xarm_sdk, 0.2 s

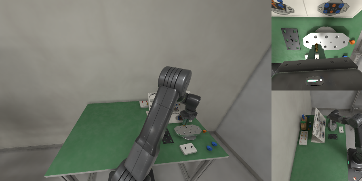R 394 -442 970, 0 0 -100, 11 -99 0, 10. Base. Camera -78 -10 1553, 87 -7 -49, -8 -100 0
arm.set_servo_cartesian([394.0, -442.4, 970.3, -179.8, -0.1, 6.3])
arm.set_gripper_position(81)
base.move(0.0, 0.0, 0.0)

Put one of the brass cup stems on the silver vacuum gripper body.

arm.set_servo_cartesian([376.9, -498.6, 961.7, -180.2, 0.1, 6.3])
arm.set_gripper_position(4)
base.move(0.1, 0.1, 0.0)
